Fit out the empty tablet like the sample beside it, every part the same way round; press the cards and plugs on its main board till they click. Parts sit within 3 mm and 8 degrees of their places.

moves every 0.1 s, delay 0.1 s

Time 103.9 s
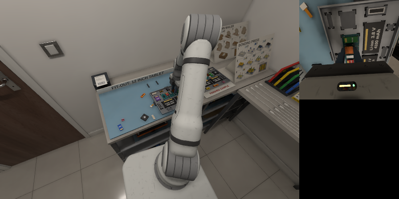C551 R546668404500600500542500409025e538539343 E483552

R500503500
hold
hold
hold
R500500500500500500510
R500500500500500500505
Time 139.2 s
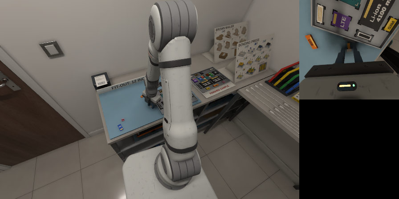C551 R504670371500600500575500434026e515529329 E483552

hold
R500500500500500500484
hold
hold
hold
hold
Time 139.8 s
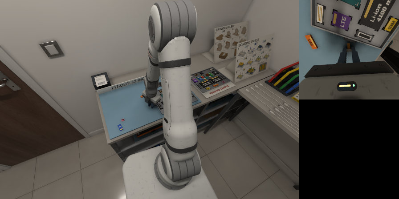C551 R504671371500600500575500434015e515529329 E483552

hold
R500500499500500500495
R500500499500500500504
hold
R500500500
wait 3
R500488500
R501476501500501500500
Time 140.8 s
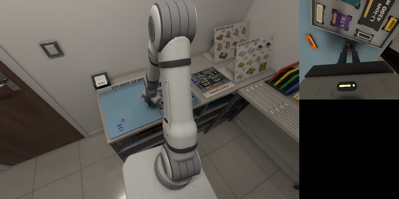C551 R504670371500600500575500434015e515529329 E483552

R504474503500506501500
R508482505500514500500
R514492510499525500500
R520497513500534500500
R524499515500541500500
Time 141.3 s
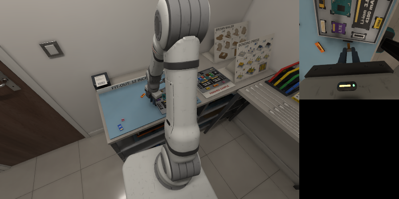C551 R508661374500600499557500418015e518525323 E483552

R526500516500544500500
R526500517500545500500
R527500518500546500500
R527500518500546499500
R527500517500546499500
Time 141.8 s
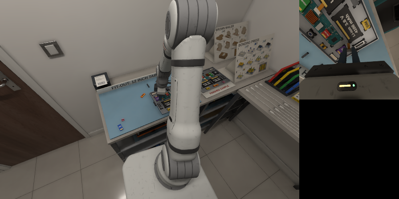C551 R520661382499600500484499401015e524527327 E483552

R527501517500546499500
R526501516500545500500
R524504515500542500500
R520507513501536500500
R515510510501526499500
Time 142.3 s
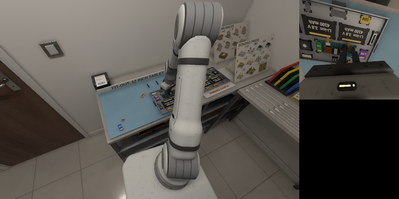C551 R533663390499600499420499439015e530530332 E483552

R510509507500517499500
R505506503500509500500
hold
hold
hold
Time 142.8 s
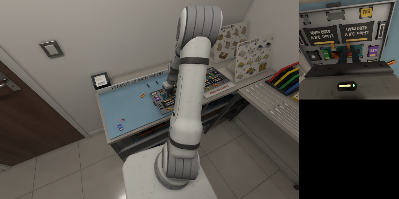C551 R537666393500600500409500458015e533533336 E483552

hold
R499503499
R499505499
R499507499
R500505500
R500504500
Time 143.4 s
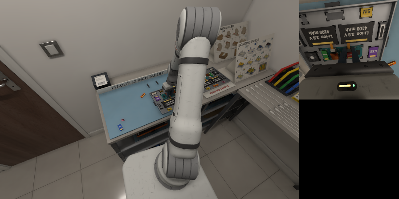C551 R536667393500600500409500458015e533534337 E483552

R500503500
hold
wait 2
R500500500500500500510
R500500500500500500504
hold
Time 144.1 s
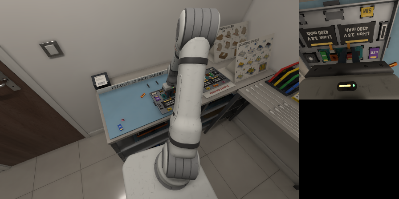C551 R536669393500600500409500458015e533535338 E483552

hold
hold
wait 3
R500491499
R499483500500500500512
R492481500500498500500
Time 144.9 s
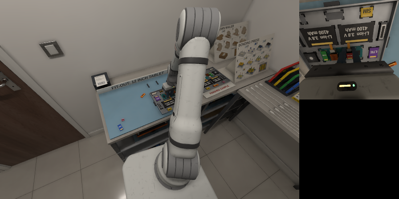C551 R536667392500600500409500458019e533534337 E483552

R483488501500495500524
R469494503500490500500
R459498504500487500523
R449499505500484500500
R445500505500483500500
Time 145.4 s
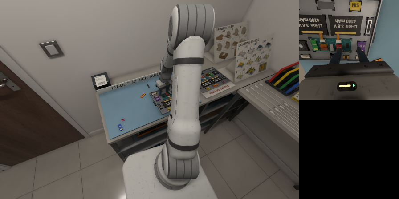C551 R523662394500600500416500445054e527532334 E483552

R443500505500482500500
R445502504500482500500
R449505504500484500500
R456509503500486501500
R468510503500490501500
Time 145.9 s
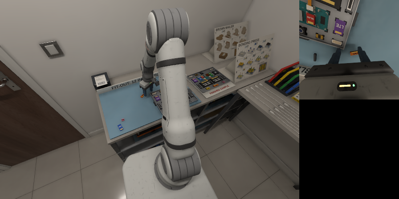C551 R496664396501600500436501423054e513534336 E483552

R480510502500493501500
R490506501
hold
hold
hold
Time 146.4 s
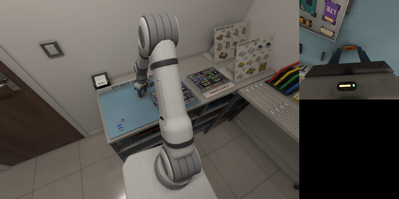C551 R488667396500600500443500418054e508538339 E483552

R501505500
R501510500
R501510500
R501506500
hold
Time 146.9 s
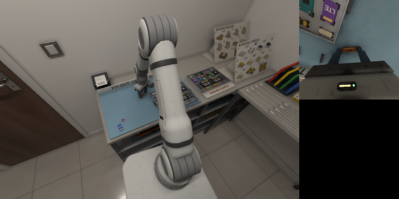C551 R489670396500600500442500418054e507539340 E483552

hold
hold
R500500500500500500483
hold
hold
hold
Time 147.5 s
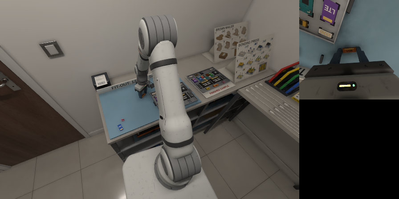C551 R489671396500600500442500418048e507539341 E483552

hold
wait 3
R500487500
R501476499500499500500
R505474497500494500500
R512482495500486500500
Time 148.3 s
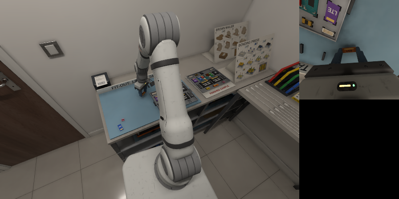C551 R489665396500600500443500418043e508537338 E483552

R521491493500475500500
R529497490500466500500
R535499488500460499500
R538500487500456499500
R538500486500454500500
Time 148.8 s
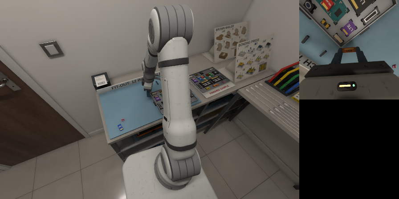C551 R500662392500600500484500401043e515532333 E483552

R539500485499454500500
R539500486500454499500
R539500486500454499500
R539500485500453500500
R539499486500453500500
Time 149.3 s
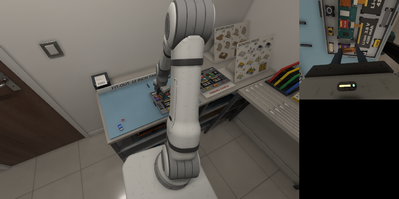C551 R521662385500600500565500424043e524528329 E483552

R539500486500453499500
R539500486500454499500
R539500485500454499500
R538501486500455500500
R535505487499458499500
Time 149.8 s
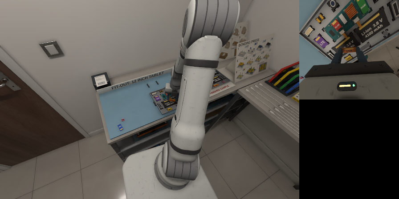C551 R539662379499600500599501485043e534526325 E483552

R530508489499463499500
R522510492500473499500
R514509494500483500500
R507506497500491500500
hold
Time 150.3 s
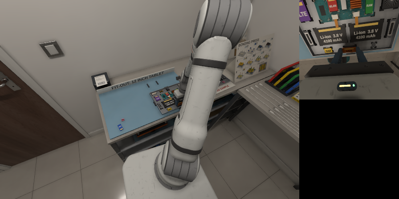C551 R553666374500600499591501541043e541527326 E483552

hold
hold
R500504500
R500508500
R500509500
R500506500
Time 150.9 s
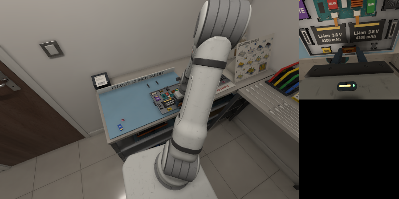C551 R553667374500600500591500542043e542528328 E483552

R500504500
R500503500
hold
hold
R500500500500500500510
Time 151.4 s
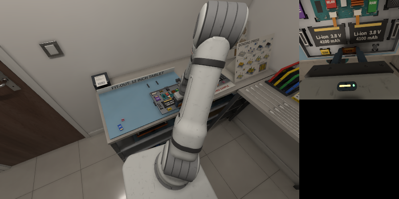C551 R553669374500600500591500542043e542529329 E483552

R500500500500500500505
hold
hold
hold
hold
R500491499
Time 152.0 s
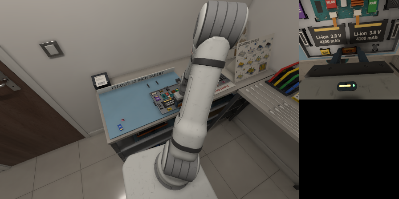C551 R553669374500600500591500542048e542530329 E483552

R498482499500501500504
R491479496500504500500
R482485492500507500500
R469493487500513500500
R457498482500518500500
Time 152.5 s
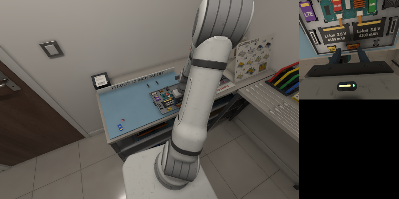C551 R548663372500600500593500536052e539526323 E483552

R447500478500522500500
R443500477500524501500
R441500476500525501500
R441500475500525501500
R440500475500525500500
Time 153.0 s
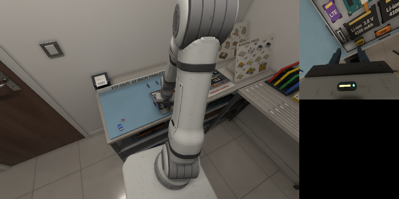C551 R522662360500600500600500497052e527522317 E483552

R440499475500525501500
R441500475500525501500
R441500475500525501500
R440500475499524501500
R440500476499525501500
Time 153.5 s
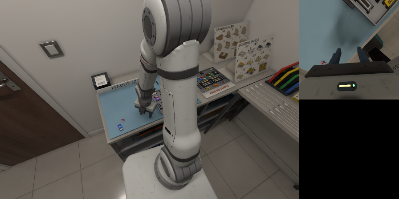C551 R493662347501600500590499456052e513520311 E483552

R440501476500525501500
R441502476500524501500
R446505477500522501500
R453508481500520501500
R466510486499515501500
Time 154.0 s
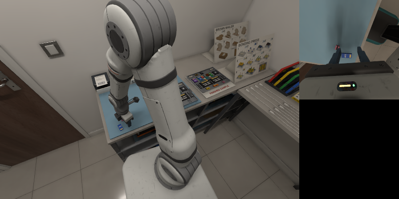C551 R465664335501600500565500424052e498522306 E483552

R477510491499509501500
R489506496500504501500
R496503499
hold
R500500500
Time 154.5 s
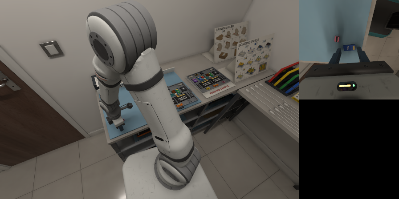C551 R457667332500600500556500417052e490525306 E483552

hold
R500503500
R501509500
R501511500
R500509500
hold
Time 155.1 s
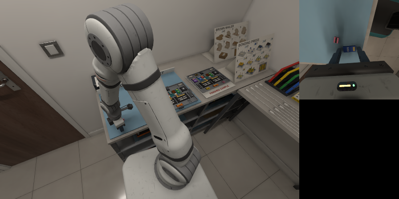C551 R457670332500600500556500417052e488527307 E483552

R500501500
R500500500
R500500500500501500484
hold
hold
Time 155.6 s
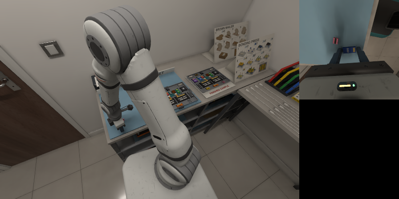C551 R457671332500600500555500417045e488527308 E483552

hold
hold
R500500500500499500494
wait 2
R501488500
R501476500
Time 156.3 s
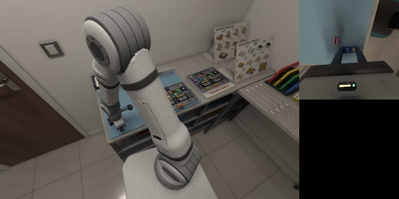C551 R457671332500600500556500417041e487527308 E483552

R506474504500494500500
R512482510500486500500
R521492519500475500500
R528497525500466500500
R534499529500459499500
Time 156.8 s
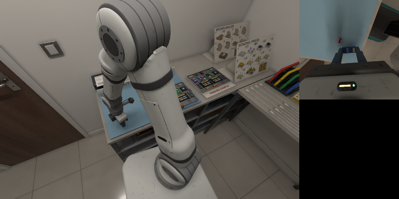C551 R461662336500600500570500428041e497522305 E483552

R537500532500455499500
R538500533500453500500
R539500533500452500500
R539499533501452500500
R539500533501453499500
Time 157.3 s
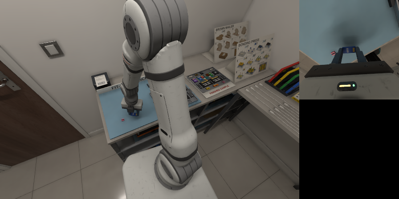C551 R479662351499600499600501496041e505523312 E483552

R538500533501453499500
R538500533501453499500
R539500533500452500500
R539500533500452500500
R539500533500453499500
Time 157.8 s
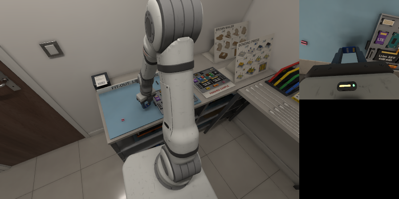C551 R498662368499600499572501570041e514524321 E483552

R538500533501453499500
R539500533501453499500
R538502532501453500500
R535505529500457500500
R530508526500463500500
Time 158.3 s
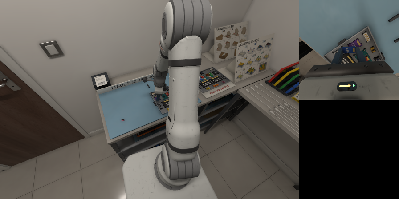C551 R515662383500600499507501600041e523529329 E483552

R522509519500473499500
R514509512501482500500
R507506505501491500500
hold
hold
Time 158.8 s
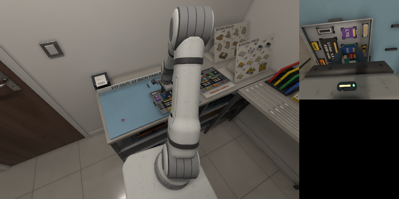C551 R527666393499600500458500591041e528533337 E483552

R499499500
hold
hold
R500503500
R501505501
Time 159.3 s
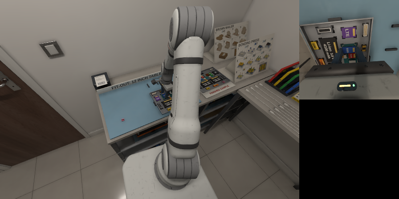C551 R527666393500600500458500591041e528533337 E483552

R501506501
R500505501
R500505500
R500504500
hold
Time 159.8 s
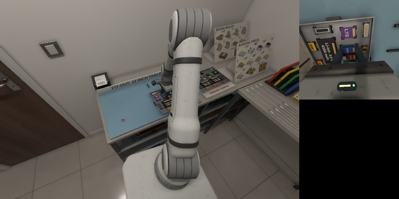C551 R527669394500600500458500591041e528535339 E483552

hold
R500500499
hold
hold
R500500500500500500510
R500500500500500500505
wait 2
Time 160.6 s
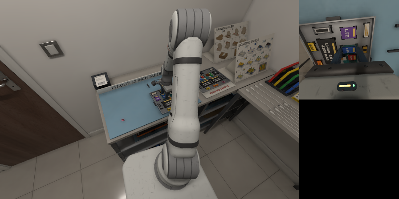C551 R527669394500600500458500591046e528535339 E483552

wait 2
R500491500
R499482499500500500488
R493480495
R485486490500501500481
R474494482500502500500
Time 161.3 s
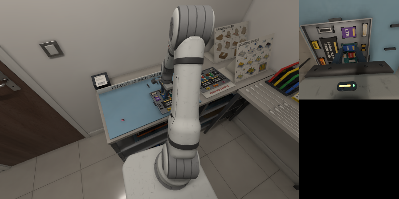C551 R527664393500600500458500591034e528532335 E483552

R464498475500503500500
R457499469500504500500
R454500468500504500500
R453500467499504500500
R452500466499503500500
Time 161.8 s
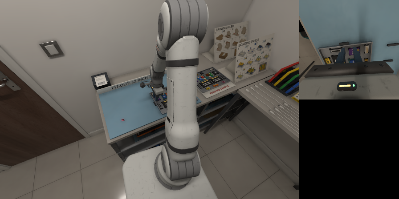C551 R509662381500600500463500593024e519528327 E483552

R452499466500504501500
R452500466500504501500
R452500466500504501500
R451500467499504500500
R452500467499504500500
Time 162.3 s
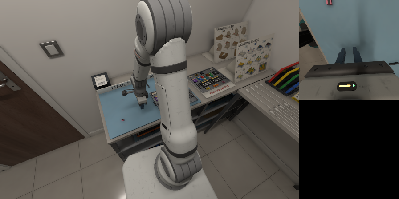C551 R485663363500600500469500595024e507525319 E483552

R453502467500503501500
R457505470500503501500
R462508474500503501500
R472510481
R482510488499501500500
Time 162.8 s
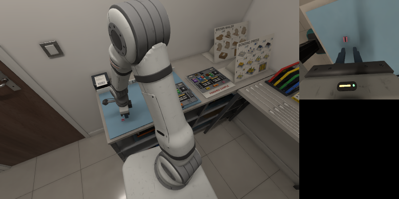C551 R465664349500600500474500597024e496526312 E483552

R491507494499501500500
hold
hold
hold
hold
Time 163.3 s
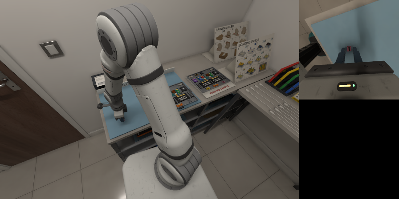C551 R459667344500600499476501597024e491527312 E483552

R501505500
R502509500
R501510500
R500506500
hold
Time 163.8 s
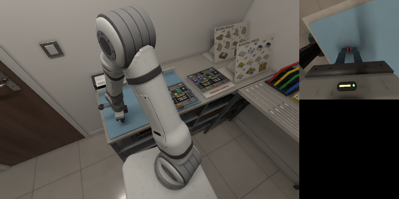C551 R459670344500600499476501597024e490529314 E483552

hold
R500500500500500500484
hold
hold
hold
hold
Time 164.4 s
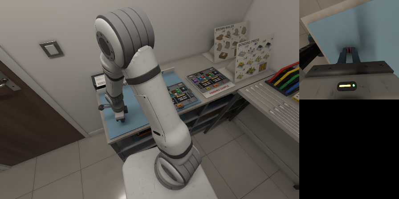C551 R459670344500600499476501597014e490529315 E483552

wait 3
R500488500
R502476500
R508474502500502500500
R517482505500506500500
R530492510500511500500
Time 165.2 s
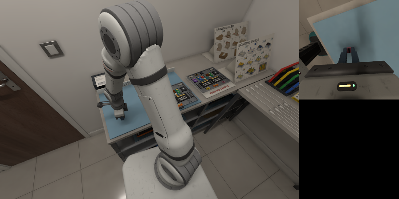C551 R460663345500600499477501597013e494525311 E483552

R542497514500514500500
R550499516500517500500
R553500518500519500500
R555500518500520499500
R557500518500519499500
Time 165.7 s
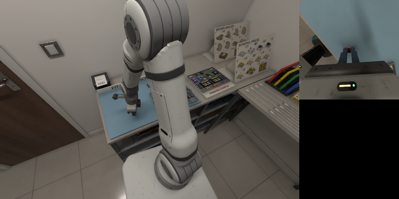C551 R480661352499600499501501600013e506522312 E483552

R556500518501519499500
R556500518501519499500
R556500518500520499500
R556500519500520499500
R556500519500520499500
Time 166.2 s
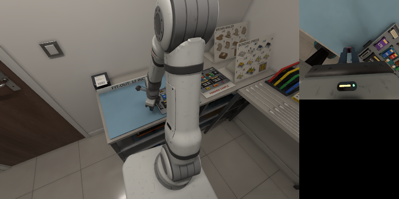C551 R505661360499600500531501595013e519522316 E483552

R556500519500519499500
R556500519500519499500
R556500519500519499500
R556500519500520499500
R556500519500520499500
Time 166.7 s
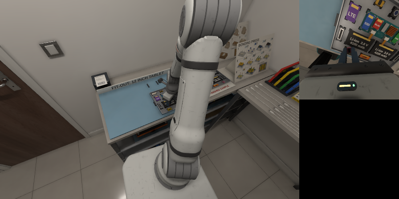C551 R535661370499600499563501577013e532524321 E483552

R556501519500519499500
R555502519500519500500
R551504517500518500500
R544507515500515499500
R532509511500511499500
